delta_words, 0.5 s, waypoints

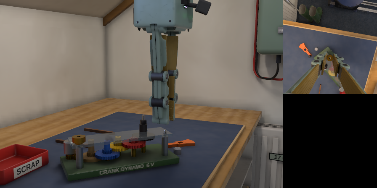R 45 134 621, 0 100 0, -41 0 -91, 23. Camera 259, 0 16 99, 100 0 0

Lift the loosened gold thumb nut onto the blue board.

R left 14 down 40 near 59 cw 41 close 9
